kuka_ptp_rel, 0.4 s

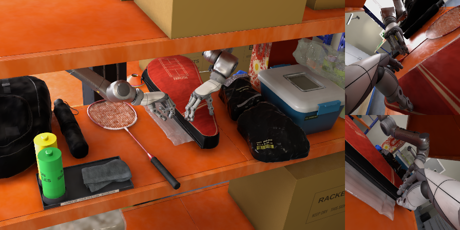R joints 91 84 -119 117 41 17 28, 616 -243 113, 35 33 -88, 29 85 43, 6, tips 17 39 134, 26 62 136, 7 62 135, -11 44 72. L joints 76 21 -53 76 93 -65 -41, 691 -131 111, 13 -13 -98, 18 98 -11, 100, tips 9 7 134, 25 -109 135, 7 -110 135, -11 -110 131. Torso joints 689. Base. Camera 1612 -1269 1064, -57 61 -55, 70 71 5

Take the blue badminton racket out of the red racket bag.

R: GRIP(6.4)
L: PTP_REL {A1 -0.43, A2 0.70, A3 -0.31, A4 2.33, A5 -1.04, A6 0.41, A7 2.68}
L: GRIP(100.2)
